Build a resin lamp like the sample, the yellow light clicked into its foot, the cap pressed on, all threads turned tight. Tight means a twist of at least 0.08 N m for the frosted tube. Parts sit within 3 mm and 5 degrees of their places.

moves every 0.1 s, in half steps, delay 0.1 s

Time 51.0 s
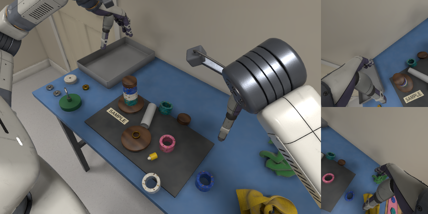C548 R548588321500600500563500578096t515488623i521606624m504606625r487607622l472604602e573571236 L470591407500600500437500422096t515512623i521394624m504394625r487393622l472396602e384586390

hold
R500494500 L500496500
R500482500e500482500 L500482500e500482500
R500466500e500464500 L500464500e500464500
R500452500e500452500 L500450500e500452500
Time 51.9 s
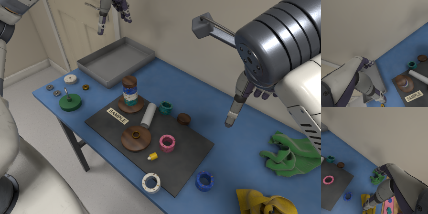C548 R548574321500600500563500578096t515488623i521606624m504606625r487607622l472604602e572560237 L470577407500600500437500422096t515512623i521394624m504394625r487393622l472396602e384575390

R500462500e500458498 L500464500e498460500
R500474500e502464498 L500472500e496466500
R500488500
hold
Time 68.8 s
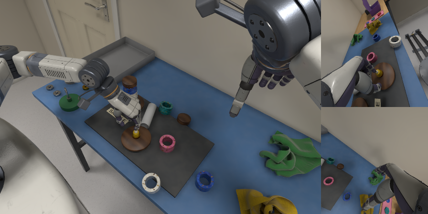C548 R548568321500600500563500578096t515488623i521606624m504606625r487607622l472604602e573551236 L481647359500600501405500530022t515479624i515428625m507456574r490460566l479461560e380606388

L502520498
L498524500
L498524502
L496526504i500497501
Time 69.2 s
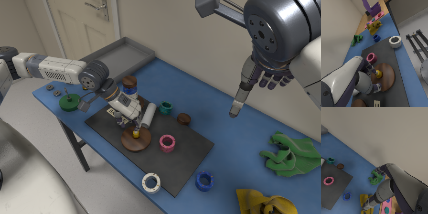C548 R548567321500600500563500578096t515488623i521606624m504606625r487607622l472604602e573551236 L482648358503600501405502530021t515479624i515430624m507456574r490460566l479461560e380607388

L496528504i501496502
hold
Li501494502
L496528502500500508500i500493502
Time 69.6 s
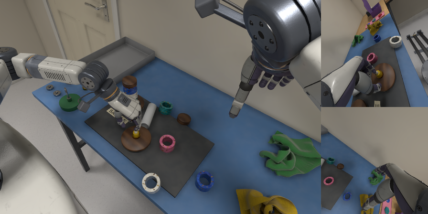C548 R548567321500600500563500578096t515488623i521606624m504606625r487607622l472604602e573551236 L482648358504600501405503530020t515479624i515431625m507456574r490460566l479461560e379607388

L496528500
Li500492502
L496526500t500503500i500488502
L496502500502500508500t500507500i500482502
L496470502506500506500i500480501
L513450517522498499500
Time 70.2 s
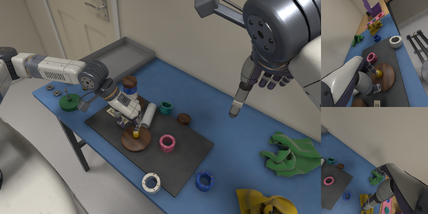C548 R548567321500600500563500578096t515488623i521606624m504606625r487607622l472604602e573551236 L482648359503600500405503530022t515480624i515430625m507456574r490460566l479461560e379607388

L528444537540496494500i500502499
L538466550553496488500i500508500
L544490554559496487500i500508500
L544514556561494487500
